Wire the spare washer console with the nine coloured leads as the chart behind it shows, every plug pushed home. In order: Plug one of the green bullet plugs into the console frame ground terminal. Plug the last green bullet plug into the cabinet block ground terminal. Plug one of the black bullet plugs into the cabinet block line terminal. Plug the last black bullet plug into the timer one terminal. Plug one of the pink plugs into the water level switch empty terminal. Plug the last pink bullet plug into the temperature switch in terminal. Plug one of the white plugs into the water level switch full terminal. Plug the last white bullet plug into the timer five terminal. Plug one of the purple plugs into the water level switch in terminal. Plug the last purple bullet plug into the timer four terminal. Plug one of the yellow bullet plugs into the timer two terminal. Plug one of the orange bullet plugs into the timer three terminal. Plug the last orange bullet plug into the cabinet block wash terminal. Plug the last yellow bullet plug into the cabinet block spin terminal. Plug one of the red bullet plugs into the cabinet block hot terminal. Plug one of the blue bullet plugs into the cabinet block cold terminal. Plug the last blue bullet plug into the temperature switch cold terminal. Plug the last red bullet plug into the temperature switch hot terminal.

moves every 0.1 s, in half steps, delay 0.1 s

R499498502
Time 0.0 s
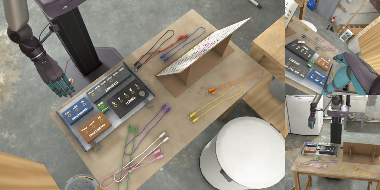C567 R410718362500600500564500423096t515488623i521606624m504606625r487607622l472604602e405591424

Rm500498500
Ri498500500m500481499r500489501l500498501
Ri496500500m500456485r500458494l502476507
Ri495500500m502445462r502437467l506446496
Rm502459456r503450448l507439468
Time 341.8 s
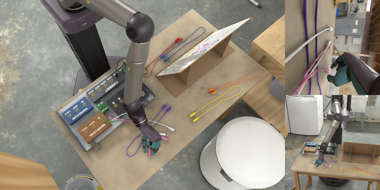C567 R493784304482563424596494472011t515528625i515565626m506543574r490540566l479539560e487672387

R498518499
R499520502
R499516502
R499510502t502500500
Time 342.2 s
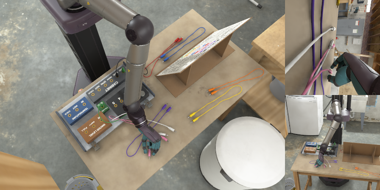C567 R493786303482563424596494473011t512529624i515565626m506543574r490540566l479539560e487674386

Rt504500500
Rt504506500i501493500
R497508500i501494500
Rt503506500i501493500
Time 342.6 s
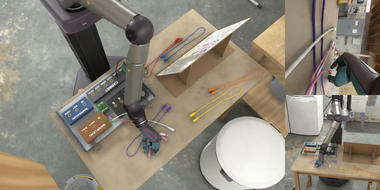C567 R493786303483562424596494473009t512530624i515563626m506543574r490540566l479539560e487675386

Rt503506500i501491499
Ri501491499
Rt502506500i501490499
Rt502502499i501492498
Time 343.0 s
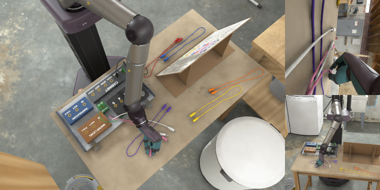C567 R494786303483562423596493473002t513534625i515560627m506543574r490540566l479539560e487675386

Rt503506498i502489497m500500499r500500499l500500499
Rt503510497i502486495m500500497r500500497l500500497
Rl501500497
Ri502485495m500500497r500500497
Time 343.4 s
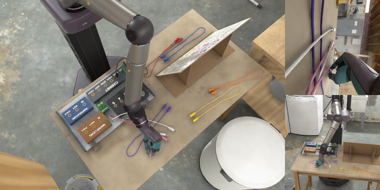C567 R494786303483562423596493474000t513536624i515559627m506543572r490540564l479539558e487675386

Rm500500497r500500497l501501497
Rm500500497
Rm500500497r500500497l500500498
Rm500500497r500501497l500500498
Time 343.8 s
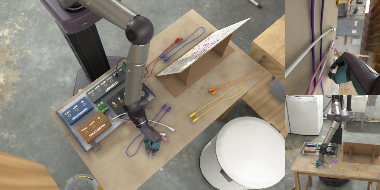C567 R494786303483562423596493474000t513537624i515559627m506544568r490540561l479540554e487675386

hold
Rm500500497r500501498l500501498
R493498503
R496478502
R500450500506502499500t502507498m500501498r499501499l500501499
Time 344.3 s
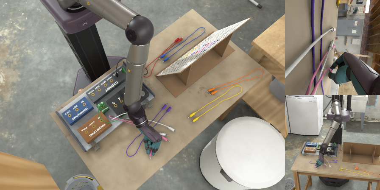C567 R494786303483562423596493473000t513537624i515559627m507544565r490541558l479540552e487675386

R502420497508504496500t501507498i502488496
R500402497517508490500t500505498i501491497m500501500r500502500l500501500
R497390498526514484500i501493498m500500502r500501502l500500502
R495386497532520479500m500499503r500500502
